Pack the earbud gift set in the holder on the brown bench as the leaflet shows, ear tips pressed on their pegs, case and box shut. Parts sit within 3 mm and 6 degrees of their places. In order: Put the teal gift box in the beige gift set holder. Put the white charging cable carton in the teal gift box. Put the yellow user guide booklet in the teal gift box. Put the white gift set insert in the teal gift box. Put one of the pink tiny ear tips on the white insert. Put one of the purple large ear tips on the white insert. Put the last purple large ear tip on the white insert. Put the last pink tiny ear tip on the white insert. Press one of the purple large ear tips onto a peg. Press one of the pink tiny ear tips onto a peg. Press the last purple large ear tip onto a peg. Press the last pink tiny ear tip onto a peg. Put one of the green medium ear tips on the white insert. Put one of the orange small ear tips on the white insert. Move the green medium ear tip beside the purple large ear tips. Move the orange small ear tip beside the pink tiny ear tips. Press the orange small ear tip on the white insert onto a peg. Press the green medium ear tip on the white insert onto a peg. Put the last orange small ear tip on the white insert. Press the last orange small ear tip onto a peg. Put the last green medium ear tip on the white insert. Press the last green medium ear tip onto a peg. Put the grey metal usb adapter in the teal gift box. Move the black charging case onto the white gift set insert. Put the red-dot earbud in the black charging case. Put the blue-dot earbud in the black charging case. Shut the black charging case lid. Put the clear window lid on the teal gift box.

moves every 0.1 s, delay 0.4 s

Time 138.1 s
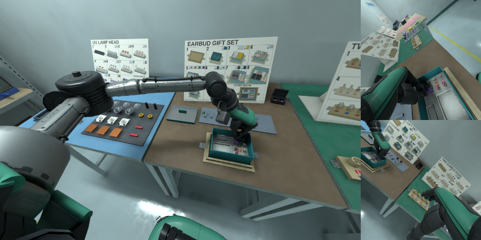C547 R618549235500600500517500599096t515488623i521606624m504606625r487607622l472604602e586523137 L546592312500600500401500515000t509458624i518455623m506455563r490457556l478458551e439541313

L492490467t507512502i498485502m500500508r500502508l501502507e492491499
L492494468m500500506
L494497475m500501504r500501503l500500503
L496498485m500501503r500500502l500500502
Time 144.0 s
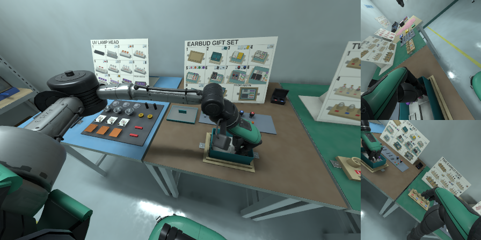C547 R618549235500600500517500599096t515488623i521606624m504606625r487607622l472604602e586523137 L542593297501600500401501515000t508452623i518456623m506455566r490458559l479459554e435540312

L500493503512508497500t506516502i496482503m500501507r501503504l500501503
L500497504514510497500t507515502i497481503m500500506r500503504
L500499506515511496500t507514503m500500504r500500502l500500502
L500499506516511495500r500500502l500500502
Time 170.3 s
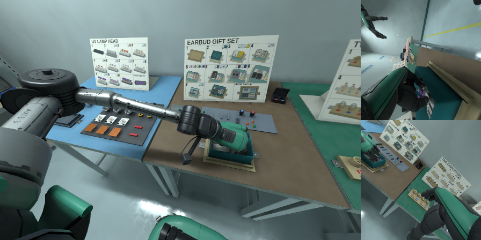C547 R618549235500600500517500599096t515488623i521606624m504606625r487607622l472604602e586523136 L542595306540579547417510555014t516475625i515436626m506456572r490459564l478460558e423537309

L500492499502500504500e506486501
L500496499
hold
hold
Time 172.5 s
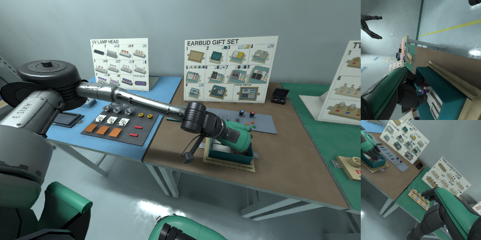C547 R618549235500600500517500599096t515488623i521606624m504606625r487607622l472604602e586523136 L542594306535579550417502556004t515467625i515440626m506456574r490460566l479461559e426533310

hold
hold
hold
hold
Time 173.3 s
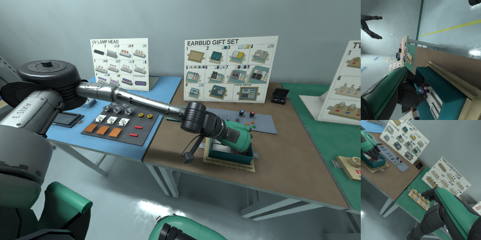C547 R618549235500600500517500599096t515488623i521606624m504606625r487607622l472604602e586523136 L542594306535579550417502556002t515465625i516441626m506456573r490460565l478461559e426533310

L501488501500503500500
L504491502500507500500
L507496504500512500500
L509498506500516500500e511485501
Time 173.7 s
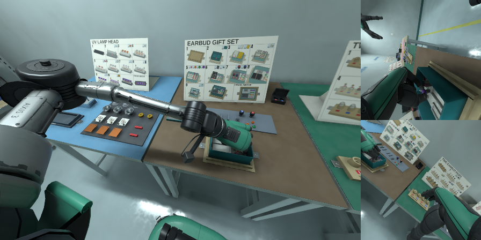C547 R618549235500600500517500599096t515488623i521606624m504606625r487607622l472604602e586523136 L542593306535579550417502556002t515465625i516441626m506456573r490460565l478461559e426533310

L511498508501517500500e508504503
L511499506500517500500e506520504
L509500505500516500500e506526504
L507499504500512499500e505519502
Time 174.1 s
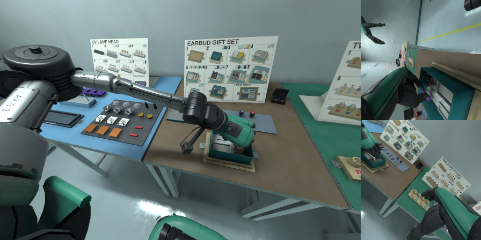C547 R618549235500600500517500599096t515488623i521606624m504606625r487607622l472604602e586523136 L545590308543579544427501568002t515465625i516441626m506456573r490460565l478461559e429525310

L504503501500508499500
L502502500
hold
hold
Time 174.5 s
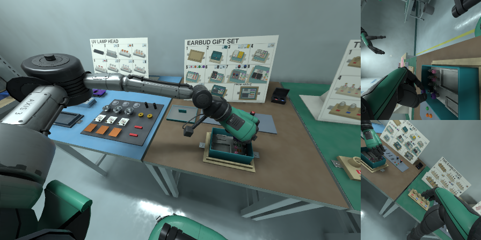C547 R618549235500600500517500599096t515488623i521606624m504606625r487607622l472604602e586523136 L549589309550579535441501581002t515465625i516441626m506456573r490460565l478461559e431531311

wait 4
L500504501500501500500
L500507501500502500500
L500507501
L501503501
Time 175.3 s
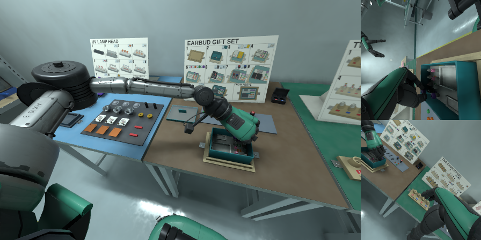C547 R618549235500600500517500599096t515488623i521606624m504606625r487607622l472604602e586523136 L549590309552579533445502584002t515465625i516441626m506456573r490460565l478461558e432534312

L501502500
L502502500
L501503500
Lr500499499
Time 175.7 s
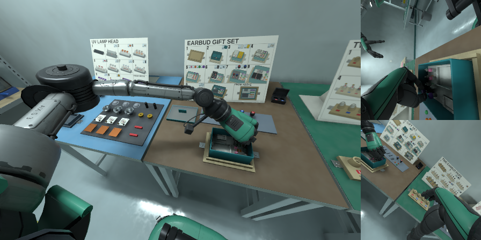C547 R618549235500600500517500599096t515488623i521606624m504606625r487607622l472604602e586523136 L550593310553579532447502585001t515465625i516441626m506456573r490460565l478461559e432536312

L500501500
hold
hold
hold
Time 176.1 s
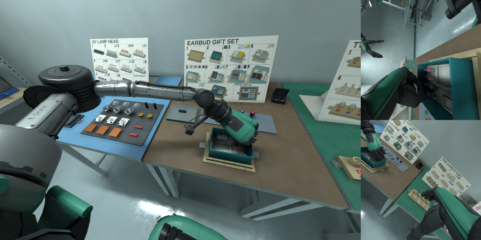C547 R618549235500600500517500599096t515488623i521606624m504606625r487607622l472604602e586523136 L550593310553579532447502585000t515464625i516442626m506456572r490460565l478461558e433537312

Lt500499500i500501500
Lt501500500i500501500
Lt500501500i500499500
Lt500502500i500498500
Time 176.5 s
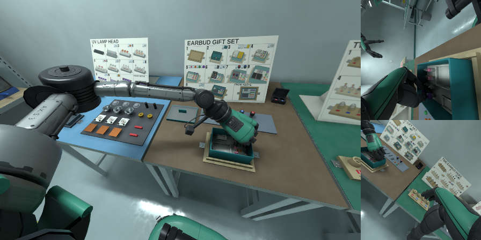C547 R618549235500600500517500599096t515488623i521606624m504606625r487607622l472604602e586523136 L550593310553579532447502585000t515464625i516442626m506456572r490459564l478461558e433537312

Lt500503500i500497500
Lt500504500i500496500
Lt500505500i499495500
L500500500t500506500i499495500
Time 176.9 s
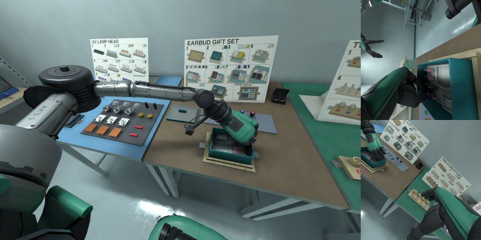C547 R618549235500600500517500599096t515488623i521606624m504606625r487607622l472604602e586523136 L550593310553579532447502585001t515465625i516442626m506456572r490459564l478461558e433537312

Lt499506501i498494501
Lt499506501
Lt499506501i499494501
L499500500t499507502i499494501
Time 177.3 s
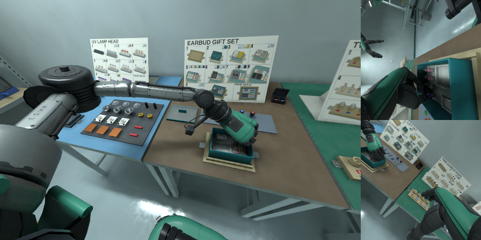C547 R618549235500600500517500599096t515488623i521606624m504606625r487607622l472604602e586523136 L550594309553579532447502585003t516466624i516441625m506456572r490459564l478461558e433537312

hold
L498500500i498494501
L498499499499500501500t499507501i499494501
L498499499498500503500t499508501i499494501
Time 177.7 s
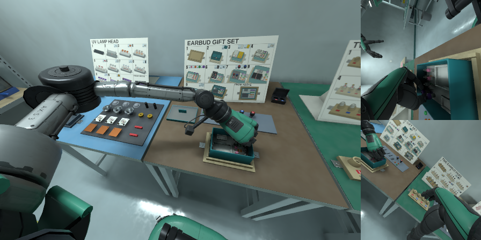C547 R618549235500600500517500599096t515488623i521606624m504606625r487607622l472604602e586523136 L550594309553579532447502585004t516467624i516439625m506456572r490459564l478461558e432537312

L499498499497500504500
L499498500497500504500
L499498500498500503500
hold
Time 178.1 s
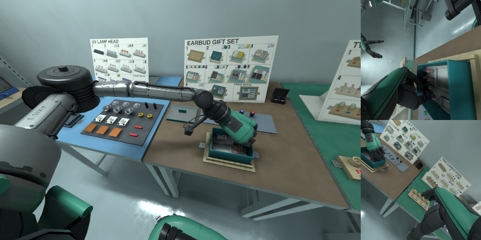C547 R618549235500600500517500599096t515488623i521606624m504606625r487607622l472604602e586523136 L549593309552579531447502585007t514469624i515438625m506456572r490459564l478461558e432537312

L500500500500500501500t501500500i500499500m500500501r500501502l501500501
L500500500t501498500i500501500r500500501l501500500
hold
Lm500500499r500500499
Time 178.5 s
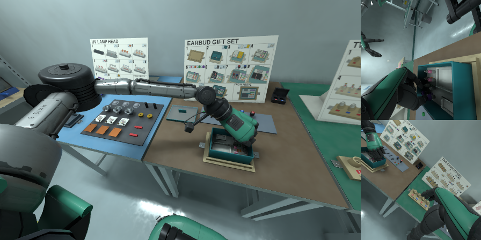C547 R618549235500600500517500599096t515488623i521606624m504606625r487607622l472604602e586523136 L548593309548583528447502585009t514470624i515437625m506456572r490459564l478461558e433536312

Lt501500500m500500501r500500501l500500501
hold
hold
Lt502500500
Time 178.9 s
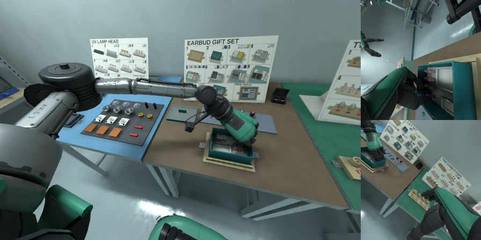C547 R618549235500600500517500599096t515488623i521606624m504606625r487607622l472604602e586523136 L549593309548583528447502585007t514469624i515437625m506456573r490459565l479461559e434536312

hold
L499496499
L498492499
L498487499501500500500e498490499
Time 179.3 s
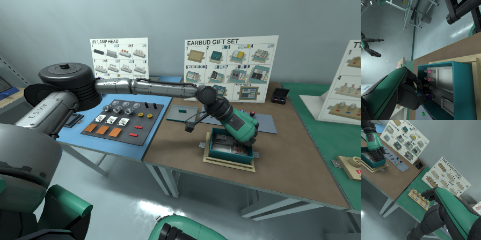C547 R618549235500600500517500599096t515488623i521606624m504606625r487607622l472604602e586523136 L549593309548583528447502585007t514469624i515437625m506456574r490459566l479461560e434536312

L499485499503501500500
L503488500505503501500t499500500
L507494502507505502500
L508497503508505502500
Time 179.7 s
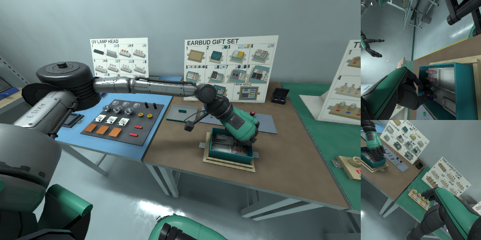C547 R618549235500600500517500599096t515488623i521606624m504606625r487607622l472604602e586523136 L548591308548583529447501585007t516469624i515437625m506456574r490459566l479461560e433534312

L506498503506503501500
L503499501503502501500
hold
hold
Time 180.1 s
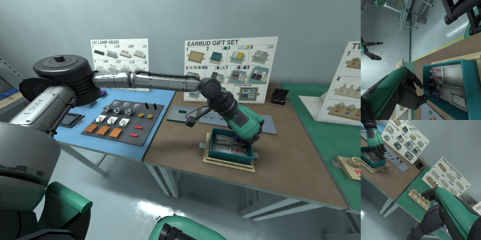C547 R618549235500600500517500599096t515488623i521606624m504606625r487607622l472604602e586523136 L550588309548582533451494587007t515469624i515437625m506456574r490459566l479461560e435532312

Lt500498500i500501500
Lt500495500i500504500
Lt500495500i500504500
Lt500495500i501505500
Lt500495500i501505500
Lt500495500i501505500
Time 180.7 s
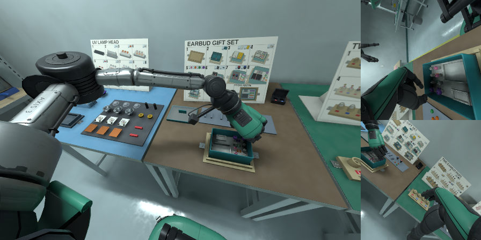C547 R618549235500600500517500599096t515488623i521606624m504606625r487607622l472604602e586523136 L551587310548581535453490588006t515468624i515438625m506456574r490459566l479461560e438530313

Lt500495500i500505500
Lt500497500i500504500
Lt500498499i500502499m500500499r500500499l500500499
Lt500497499i500503499
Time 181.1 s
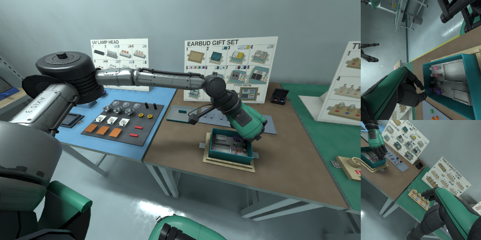C547 R618549235500600500517500599096t515488623i521606624m504606625r487607622l472604602e586523136 L551587310548581535453490588000t515462625i516443626m506456574r490459566l479461560e438530313

Lm500500499r500500499
Lm500500499r500500499l500500499
hold
hold
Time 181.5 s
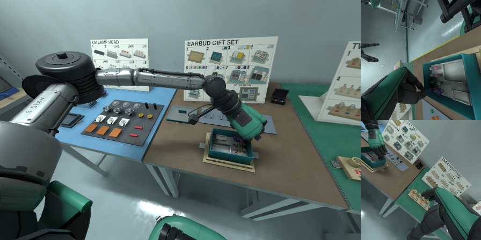C547 R618549235500600500517500599096t515488623i521606624m504606625r487607622l472604602e586523136 L551587310548581535453490588000t515459625i516447626m506456574r490459565l479461559e438530313

L500505500t501495499i501504499
L500510499t500494498i501506498m500500498r500500498l501500499
L500512499m500500497l501500498
L500509500m500500497r500499498
L500506500m500500498r500499498l500499498
L500504500
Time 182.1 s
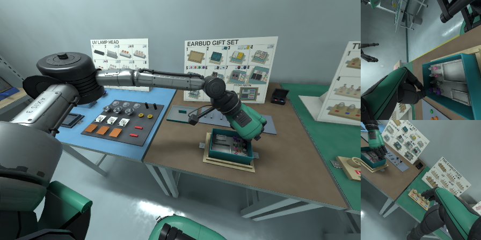C547 R618549235500600500517500599096t515488623i521606624m504606625r487607622l472604602e586523136 L551589310548581535453490588000t515458625i516447626m506456572r490460564l479461558e438532313

L499504500t501492498i501507498
L499505500t502488496i502512496m500500498r500500498l500500499
L499506500i502511496m500500497l500500498
L499507500t503487496i502512495m500500497r499499498e501498500
